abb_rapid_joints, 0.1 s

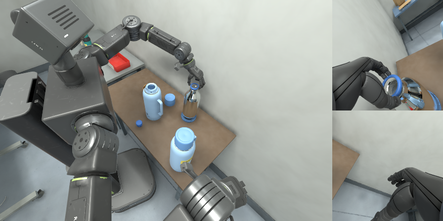R joints -63 71 91 126 87 -81 17, 358 -442 400, 0 0 -100, 100 0 0, 81, tips 13 -10 103, 18 89 104, 3 90 105, -11 90 102, -24 88 86. L joints 104 35 -109 93 97 -41 7, 575 65 304, 0 0 -100, -64 77 0, 47, tips 13 -9 105, 20 -69 105, 6 -69 105, -8 -34 54, -18 -33 49. Torso joints 739. Base. Camera 186 -461 872, 24 58 -78, 93 -38 0
T_ROB_R: MoveAbsJ [-63.4,70.6,90.7,126.0,87.4,-80.6,16.9], vmax, fine, tool0;
T_ROB_R: g_MoveTo 80.6;
T_ROB_R: Set_thumb [12.5,-10.4,103.3];
T_ROB_R: Set_index [17.8,89.0,104.3];
T_ROB_R: Set_middle [3.3,89.6,105.3];
T_ROB_R: Set_ring [-10.5,89.9,102.2];
T_ROB_R: Set_little [-23.7,87.8,85.8];
T_ROB_L: MoveAbsJ [104.0,35.4,-109.4,93.1,96.7,-41.5,6.9], vmax, fine, tool0;
T_ROB_L: g_MoveTo 47.0;
T_ROB_L: Set_thumb [12.9,-9.2,104.6];
T_ROB_L: Set_index [19.7,-68.5,105.4];
T_ROB_L: Set_middle [5.6,-69.0,105.2];
T_ROB_L: Set_ring [-8.1,-33.7,54.2];
T_ROB_L: Set_little [-18.2,-33.0,48.9];
Set_torso [738.9];
Set_base [0.0,0.0,0.0];

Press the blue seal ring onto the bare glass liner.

T_ROB_R: MoveAbsJ [-63.4,70.6,90.7,126.0,87.5,-80.6,16.8], vmax, fine, tool0;
T_ROB_L: MoveAbsJ [103.0,35.5,-109.8,93.4,95.3,-40.4,7.5], vmax, fine, tool0;
T_ROB_L: g_MoveTo 46.0;
T_ROB_L: Set_index [19.8,-68.3,105.4];
T_ROB_L: Set_middle [5.6,-68.4,105.1];
T_ROB_L: Set_ring [-8.1,-33.7,54.4];
T_ROB_L: Set_little [-17.8,-33.0,48.3];
